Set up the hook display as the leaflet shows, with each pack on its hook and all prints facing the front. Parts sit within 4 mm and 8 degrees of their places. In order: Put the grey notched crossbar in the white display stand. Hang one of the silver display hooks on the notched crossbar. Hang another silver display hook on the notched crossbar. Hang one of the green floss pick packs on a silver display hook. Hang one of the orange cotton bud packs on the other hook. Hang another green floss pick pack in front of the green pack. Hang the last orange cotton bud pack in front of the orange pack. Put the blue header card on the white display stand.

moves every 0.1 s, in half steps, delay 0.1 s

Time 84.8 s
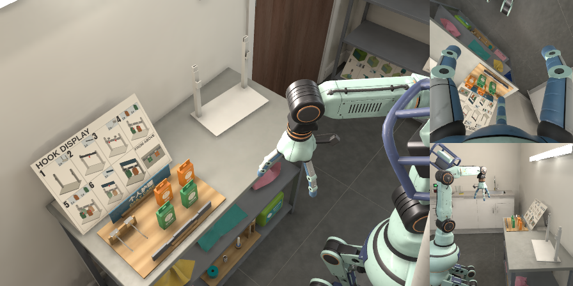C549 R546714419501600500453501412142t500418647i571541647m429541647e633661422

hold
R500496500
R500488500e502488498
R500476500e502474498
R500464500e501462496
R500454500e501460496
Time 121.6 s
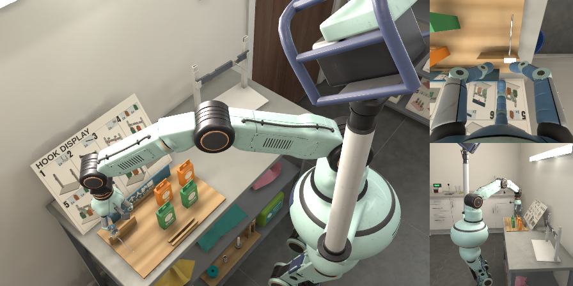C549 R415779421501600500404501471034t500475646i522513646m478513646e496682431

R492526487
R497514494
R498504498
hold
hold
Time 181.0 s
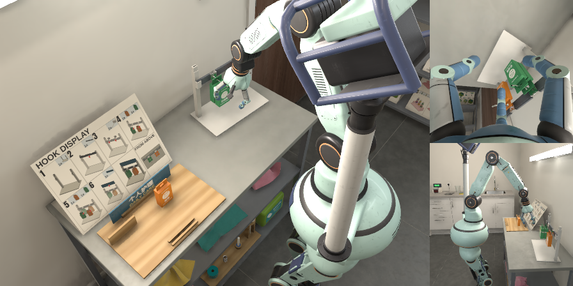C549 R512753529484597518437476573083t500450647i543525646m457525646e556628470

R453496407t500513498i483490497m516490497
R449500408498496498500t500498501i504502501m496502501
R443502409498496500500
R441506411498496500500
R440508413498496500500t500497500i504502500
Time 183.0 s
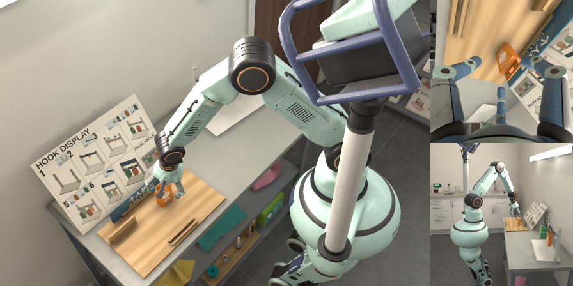C549 R456774451485598514429479567078t500453647i541523647m459523647e520644442

R500502500
hold
hold
hold
R498516502
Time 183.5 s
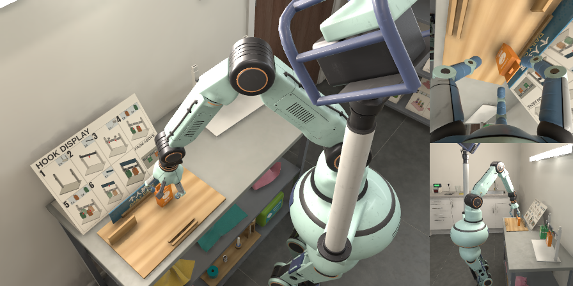C549 R456775451485598514429479567078t500453647i541523647m459523647e519645442

R495534505i499500500m501500500
R493542505t500504499i495497499m505497499
R493542505t500505500i496498500m504498500
R495536505t500512500i490494500m511494500
R495530505t500512500i490494500m510494500
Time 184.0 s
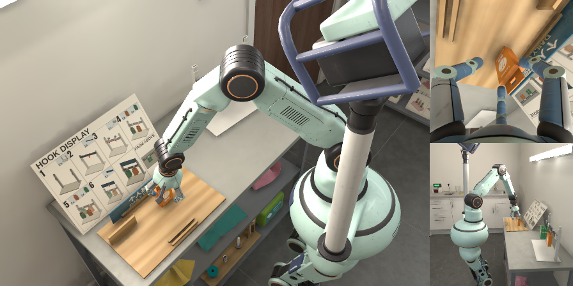C549 R455784452485598514429480567070t500457646i537521646m463521647e514650442

R496516503t500512500i490494500m510494500
Rt500499500i497499499m503499499
Rt500499499i494498498m507498498
hold
hold
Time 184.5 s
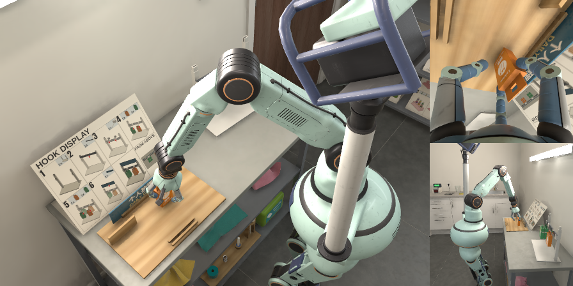C549 R454787452485598514429479567058t500465646i534517646m466517647e512653443

R500502500
hold
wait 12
R503478504
R510456512
R525440536
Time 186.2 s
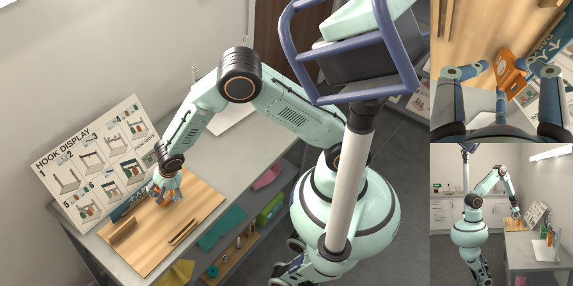C549 R454784453485598514429479567057t500466645i534517646m467517646e513651443

R541438558
R550444572500502500500
R557452577
R559458581
R563462580502502500500
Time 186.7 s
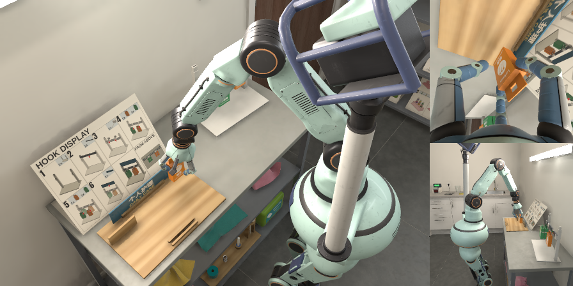C549 R467769470484598514429479568057t500466645i534517646m467517646e527639450

R565468582502504500500
R567470581500504498500
R567474579500504498500
R567478579502504500500
R569482579502504500500
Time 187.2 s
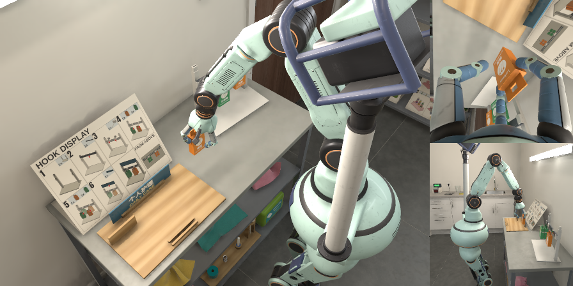C549 R485761492485598514431479570057t500466645i534517646m467517646e541631458

R573484578502504500500
R575488576502504498500
R573488578502504498500
R575492578
R577496578502504500500
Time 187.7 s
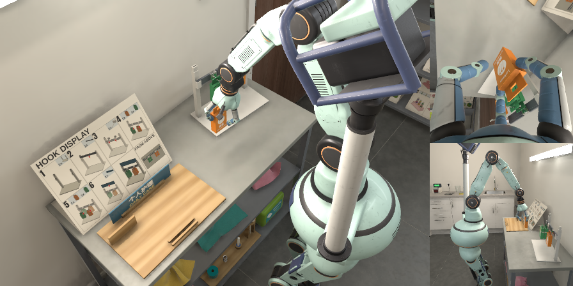C549 R505757513485598515434478572057t500466645i534517646m467517646e552628464

R577500576
R577504578
R575508578502504498500
R573514578
R569518581
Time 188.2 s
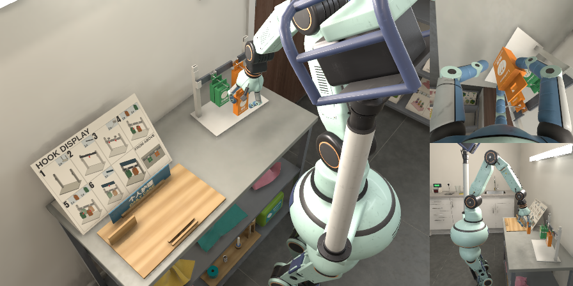C549 R526758534485598516436478573057t500466645i534517646m467517646e559628473

R564522584502502500500
R548524587
R531522584
R512518567
R500510545
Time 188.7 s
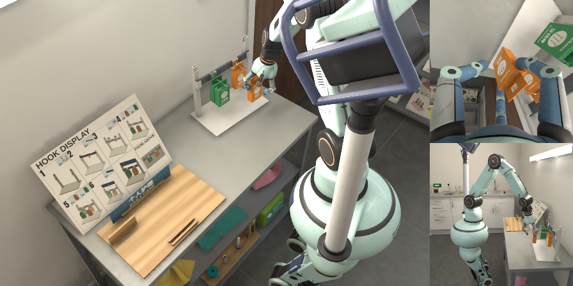C549 R539763556485598516437478574057t500466645i534517646m467517646e563636488

R496504521
R497502507
hold
hold
hold
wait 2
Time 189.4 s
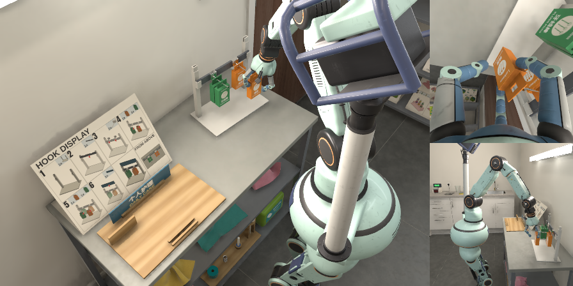C549 R538765560486597517436478574057t500466645i534517646m467517646e562639492

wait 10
R498500502
R490500510
R483502519500502502500
R481502520
R485502517
R486504515
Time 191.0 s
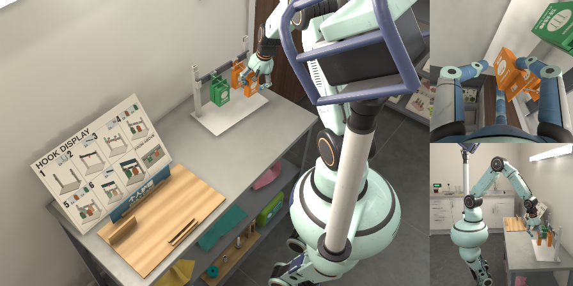C549 R535765564485597517437477575057t500466645i534517646m467517646e561641495

R488504514
R487504517
R485504519
R482502522
R480502524
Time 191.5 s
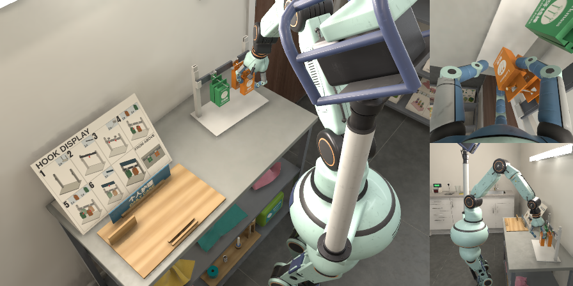C549 R532766568485597517437477575057t500466645i534517646m467517646e559644497

R484502515
R493500507
hold
hold
hold
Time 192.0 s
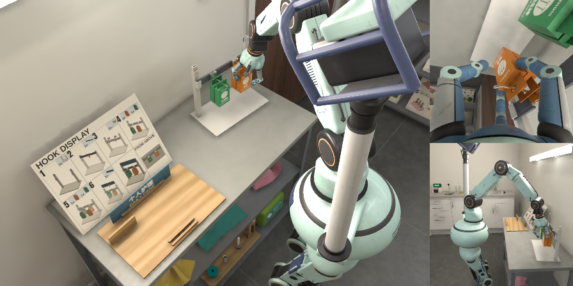C549 R529766571485597517437477575057t500466645i534517646m467517646e558646499

hold
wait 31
R500502500t500499500m506499499
R500504498t500496501i498502500m502501500
R500506498t500486501i507507500m492507500
Rt500484501i510509500m490508500
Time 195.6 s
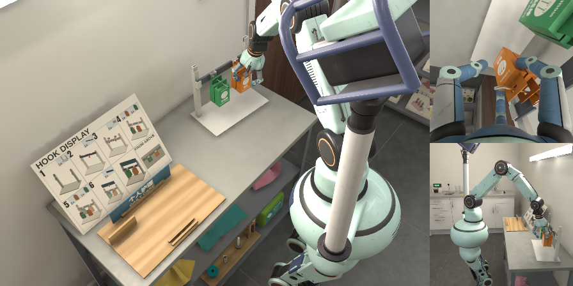C549 R529767571485597517437477575060t500463646i535518646m466518647e558646499

Ri511508500m489508500
R502500498i506504500m494504500
hold
hold
hold
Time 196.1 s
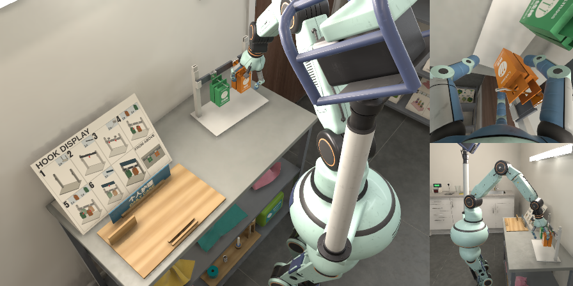C549 R529767571485597517437477574086t500449647i545526646m456526647e558646499

hold
hold
R512484488t500495500i504502500m496502500
R522468474
R527452459m496502500
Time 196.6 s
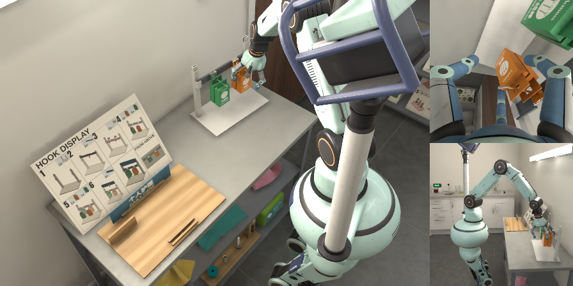C549 R531765569485597517437477574090t500447647i546527646m454526647e558645498

R527446444500498500500t500507500i494497500m506497500
R511446427500494498500t500513500i489494500m510494500
R491454414499490496500i489494500m510494500
R465468409499486494500t500512500i490494500m510494500
R447482410497482494500t500512500i490494500m511494500
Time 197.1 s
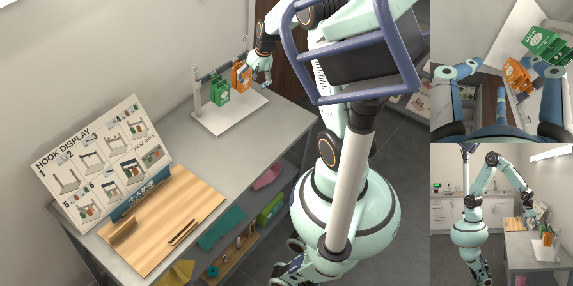C549 R533752551485597518433477571072t500456647i538522646m461522647e563632482

R435492412497478494500t500512500i490494500m511494500
R428498415499476492500t500512500i490494500m511494500
R423502420499474492500t500513500i490494500m511494500
R423506424497474492500t500505500i490494500m510494500
R422508429497472492500t500506500i496498500m505497500
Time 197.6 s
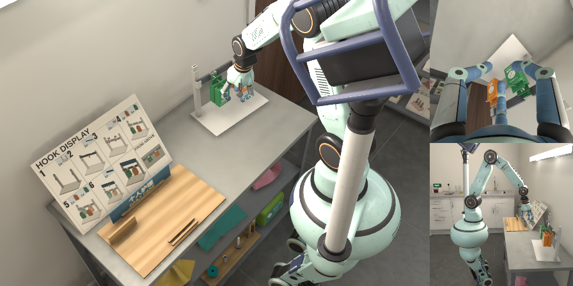C549 R514750528489598514418483555037t500475647i524514647m476514647e558627469

R418512429497470494500i496498500m504498500
R416514430497468494500t500509497i492495496m509495496
R417516432497468494500t500501500i498499500m501499500
R417516432497468494500
R415518432497468494500i502501502
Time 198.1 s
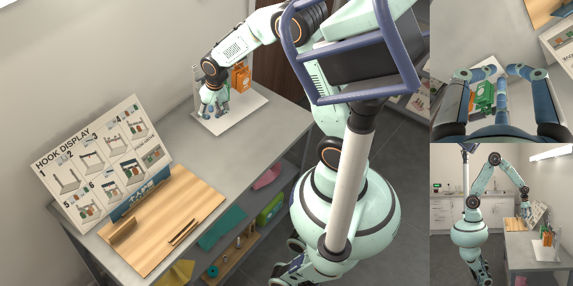C549 R489754507493599509404491526023t500480646i517510646m483509646e545631464

R415520434497468494500
R417520434495468495500
R417522434495470495500
R417522436495472497500
R417524436495472497500
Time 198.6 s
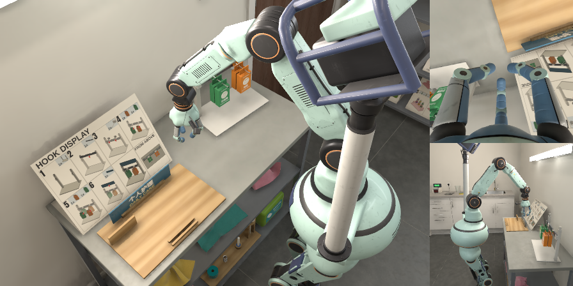C549 R469760491497600505400497501026t500479647i518510647m482510647e532638462

R417526434495472497500
R419530433498476498500
R419532433498478498500
R421534433496480499500
R424538436496482499500
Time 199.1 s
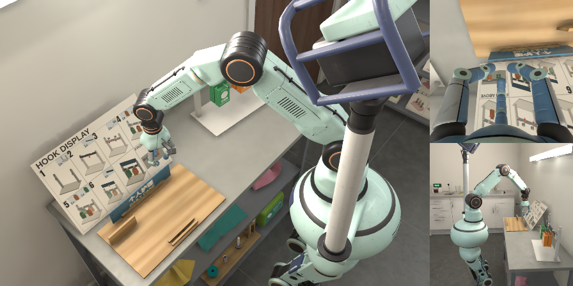C549 R447767472500600502403500478026t500479647i518510647m482510647e516650456

R428546440498488500500
R439552446
R461546464
R481534483
R493520493
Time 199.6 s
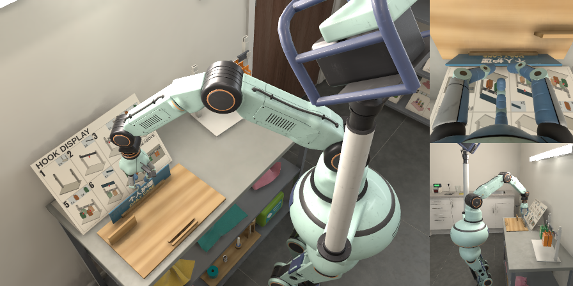C549 R431780459500600500404501471026t500479647i518510647m482510647e503667450

R498508498
hold
hold
hold
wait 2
R500520500t500503499i497499499m503498499
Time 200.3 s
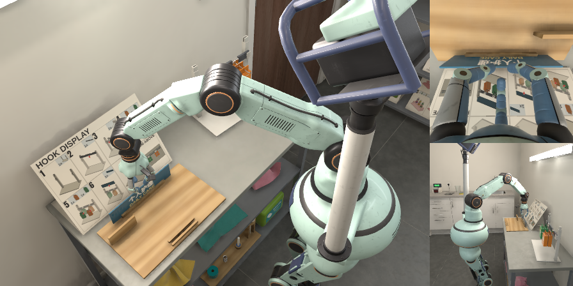C549 R431781459500600500404500471026t500479647i518510647m482510647e502669450

R500540502t500507497i492496496m509495496
R500548502t500503499i497498499m504498499
R500538500t500506498i493496497m508496497
R500522500t500499501i500500501m500500501
Rt500505498i494497497m506497497
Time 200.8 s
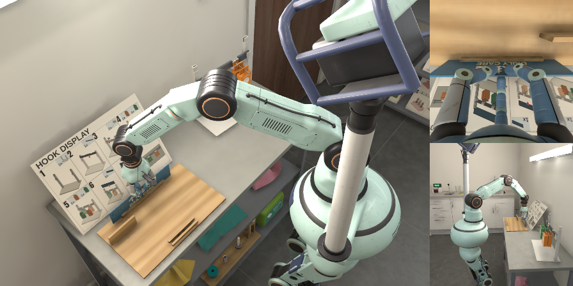C549 R431791459500600500404500471012t500485645i512507644m489507644e500675450

Rt500497502i504502502m495503502
Rt500502501i500500502m501500502
Rt500501502i505503503m496502502
Rt500503501m498501501
Rt500504500
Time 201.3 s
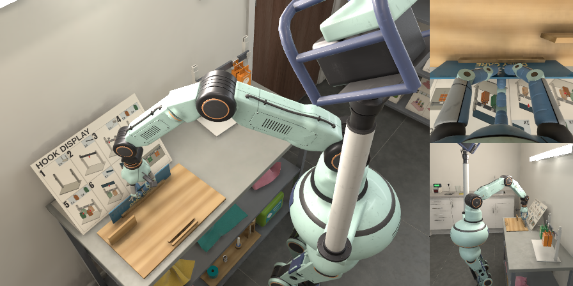C549 R431791459500600500404500471013t500486646i513508646m488507646e500675450

Rt500505500
Rt500505500
Rt500505500
Rt500505500
Rt500503498i495497498m505497498
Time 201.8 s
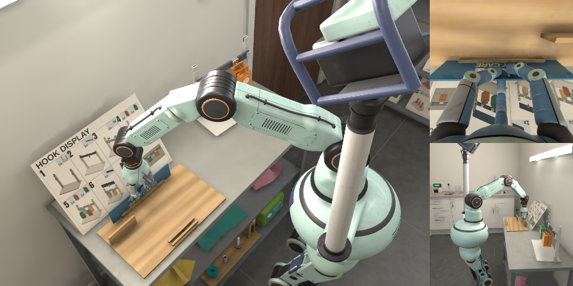C549 R431791459500600500404500471012t500492647i516509647m486508646e500675450

Rt500507496i488493495m511494495
Rt500507495i487492493m513493493
Ri490494495m511494494
Rt500507496
Rm510493495
Ri493496496
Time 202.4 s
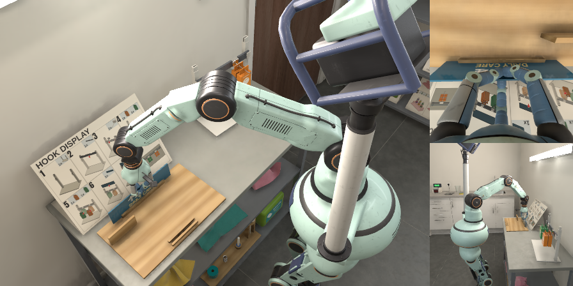C549 R431791459500600500404500471002t500496645i508505644m489507646e500675450

R500498500m510492494
R502480500t500508496m511492494
R502460502i492495495m511492493
R511440514
R520430533t500509495m512492493
R532430551i491495495m512491493
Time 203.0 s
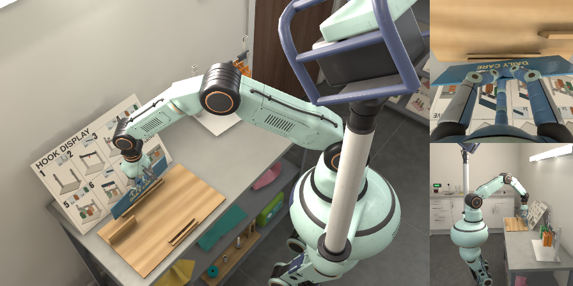C549 R432781461499600500404499471001t500496645i508505644m489507645e502669450

R540434564
R545438571500502500500t500510494i490494494m513490492
R548440575502504500500
R548444577
R548446575502504500500m513489491
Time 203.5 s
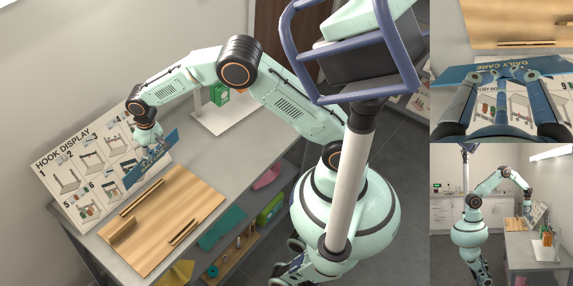C549 R444764479499600501404499472001t500496645i508504644m490507646e514654458

R549448579
R551450578502504500500
R551450578502504500500
R550450576502504500500
R548452577502504500500
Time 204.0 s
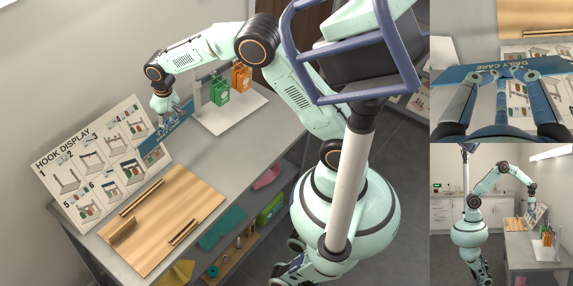C549 R458750500498600502403499476001t500496645i508504644m489506646e526644465

R551452578502504500500
R551450580502504500500
R551450580502504502500
R551452580502504502500t501510494m512489491
R551454578502506500500
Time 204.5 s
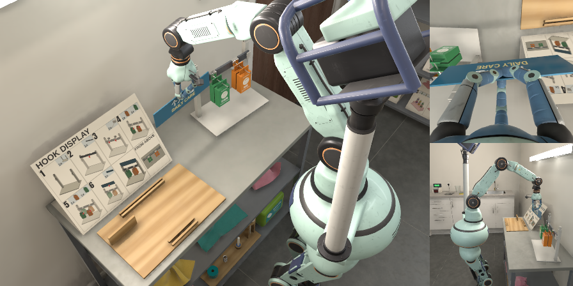C549 R471736522497600503402497479001t500496645i508504644m489506646e536639471

R551454578
R551456580502504500500
R551458580502504502500
R551458582502504502500
R551460582
